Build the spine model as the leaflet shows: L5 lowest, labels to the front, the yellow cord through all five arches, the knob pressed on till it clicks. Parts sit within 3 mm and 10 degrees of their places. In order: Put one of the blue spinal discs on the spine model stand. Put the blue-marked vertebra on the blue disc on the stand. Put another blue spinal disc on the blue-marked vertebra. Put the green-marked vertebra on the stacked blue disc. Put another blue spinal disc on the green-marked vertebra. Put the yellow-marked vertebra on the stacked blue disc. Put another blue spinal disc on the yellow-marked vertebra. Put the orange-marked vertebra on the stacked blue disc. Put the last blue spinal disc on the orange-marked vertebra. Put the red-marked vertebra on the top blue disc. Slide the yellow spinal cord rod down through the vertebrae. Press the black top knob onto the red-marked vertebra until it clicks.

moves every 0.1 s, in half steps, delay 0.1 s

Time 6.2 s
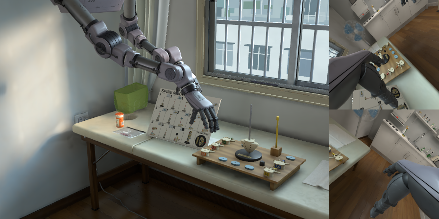C518 R535636615500600500575500434096t515488623i526605624m505606625r484606622l460602603e440561650 L524639740500600500425500566096t515512623i526395624m505394625r484394622l460398603e448561804

hold
R500500498
R498502494498502498500
R491504484496506496500
R485510473494512494500
R478512461492516492500
R474512451490518490500
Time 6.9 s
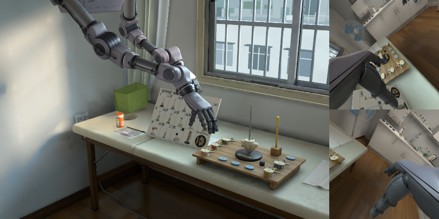C518 R533637610503600497571495429096t515488623i526605624m505606625r484606622l460602603e438563650 L524639740500600500425500566096t515512623i526395624m505394625r484394622l460398603e448561804

R465514441487520487500
R459514434485522483500
R451512428483522481500
R445508426481522477500
R439504425479520475500
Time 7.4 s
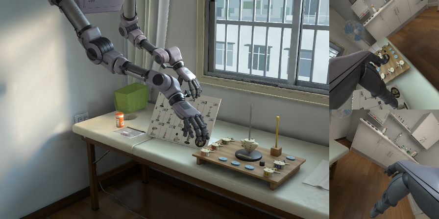C518 R524640594514598484556479420096t515488623i526605624m505606625r484606622l460602603e431568649 L524639740500600500425500566096t515512623i526395624m505394625r484394622l460398603e448561804

R435498427479516473500
R429492427479514469500
R425488435481508467500
R424484447481502469500
R422480457483496469500
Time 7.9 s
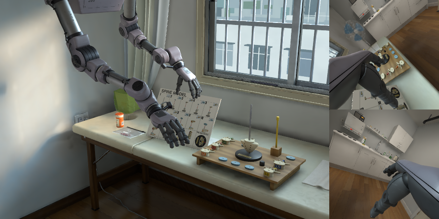C518 R504638573539584462533449421096t515488623i526605624m505606625r484606622l460602603e410577649 L524639740500600500425500566096t515512623i526395624m505394625r484394622l460398603e448561804

R423476469487488471500
R423476481493482474500
R422476491497478478500
R420478503503474482500e414508510
R423482515509472488500e416504514
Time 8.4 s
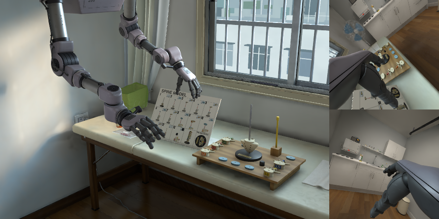C518 R484632567563569464530435430096t515488623i526605624m505606625r484606622l460602603e388581651 L524639740500600500425500566096t515512623i526395624m505394625r484394622l460398603e448561804

R423486525514472495500
R423488529518474501500
R419490533524476507500
R419494535527482513500
R419496533527486519500
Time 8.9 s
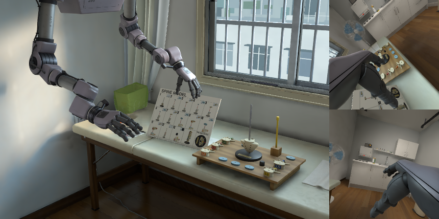C518 R463629576568573492548448429096t515488623i526605624m505606625r484606622l460602603e365579653 L524639740500600500425500566096t515512623i526395624m505394625r484394622l460398603e448561804

R423496531527492521500
R423494527527498523500
R423492525525502525500
R429488521521506525500
R435486517517510525500
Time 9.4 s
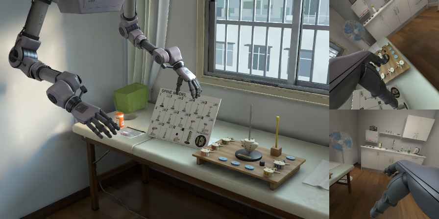C518 R441628584551585513559477422096t515488623i526605624m505606625r484606622l460602603e346572654 L524639740500600500425500566096t515512623i526395624m505394625r484394622l460398603e448561804

R439484515515514523500
R446482510511516520500
R450480506509516520500
R458480506507516516500
R464478504505516512500
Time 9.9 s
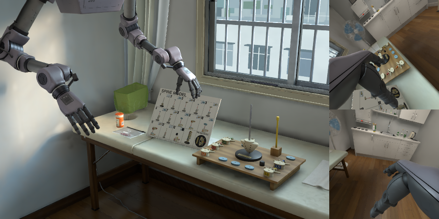C518 R425623588535592518550498413096t515488623i526605624m505606625r484606622l460602603e334564654 L524639740500600500425500566096t515512623i526395624m505394625r484394622l460398603e448561804

R472480503502514510500
R478484501500512508500
R482488501500510506500
R486490501500506504500
R492492500500504504500
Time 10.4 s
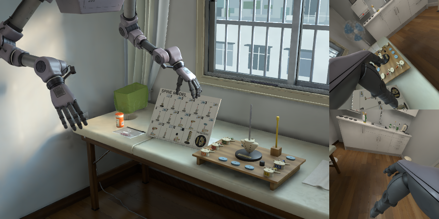C518 R418618588530594515539503408096t515488623i526605624m505606625r484606622l460602603e329560653 L524639740500600500425500566096t515512623i526395624m505394625r484394622l460398603e448561804

hold
hold
hold
L510486492
L519468483
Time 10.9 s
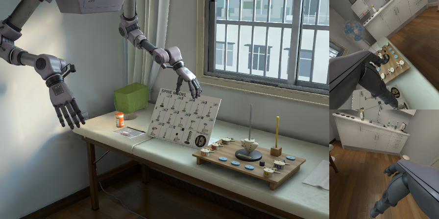C518 R417618588529595515538503407096t515488623i526605624m505606625r484606622l460602603e329560653 L524639740500600500425500566096t515512623i526395624m505394625r484394622l460398603e448561804

L529454477
L533446473
L539436466
L543432464
L543430464
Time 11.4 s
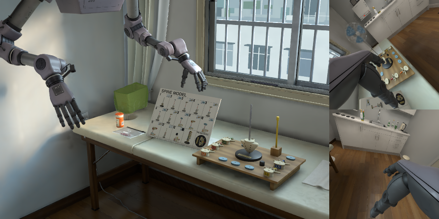C518 R417618588529595515538503407096t515488623i526605624m505606625r484606622l460602603e329560653 L533625733500600500425500566096t515512623i526395624m505394625r484394622l460398603e459562805

L542428462
L542430462
L543432464
L543430464
L543430464
